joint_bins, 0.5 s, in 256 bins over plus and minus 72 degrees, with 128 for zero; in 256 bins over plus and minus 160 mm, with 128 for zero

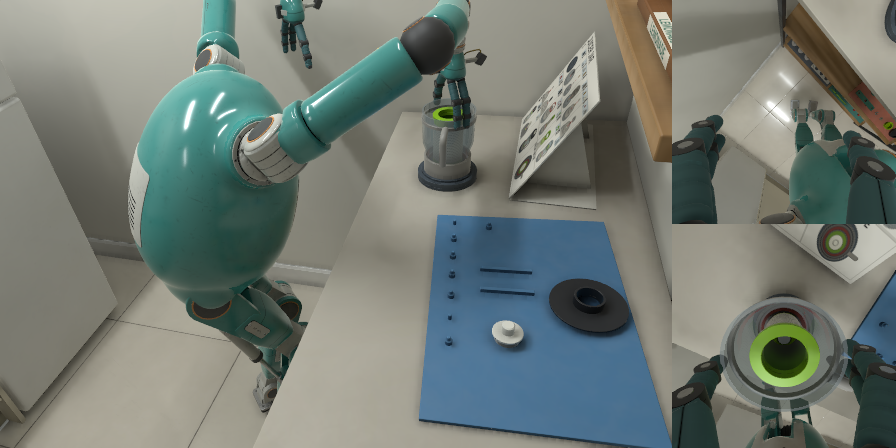R joints 141 53 -106 85 123 -82 152, 533 -109 183, -1 0 -100, -15 -99 1, 125, tips 0 -72 145, 12 70 146, -12 70 146. L joints 153 95 -85 131 -45 102 -19, 287 236 278, 0 0 -100, 0 -100 0, 126, tips 0 75 145, 12 -74 147, -12 -74 147. Torso joints 416. Base. Camera -142 -1112 767, 27 75 -60, 91 -40 -9

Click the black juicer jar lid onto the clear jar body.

128 128 128 128 128 128 128 255 128 120 125 128 136 125 128 136 125 128 128 128 128 128 128 128 255 128 128 128 128 128 128 128 128 128 128 128 128 128
